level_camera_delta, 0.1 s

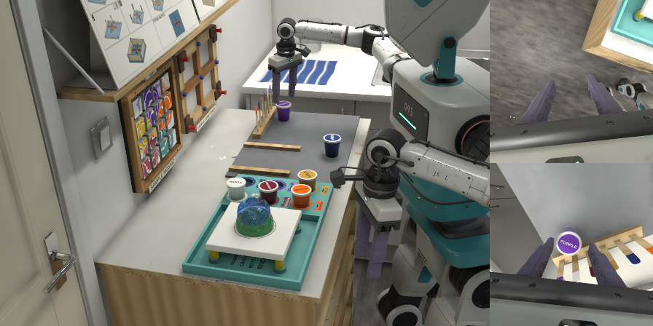R 96 847 2032, -6 100 6, -74 0 -67, 69. L 207 776 971, -10 100 -2, -17 0 98, 64. Base. Camera 953, -3 48 88, 100 6 0

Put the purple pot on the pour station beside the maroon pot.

R497507509501500500500 L500500500 B500500500
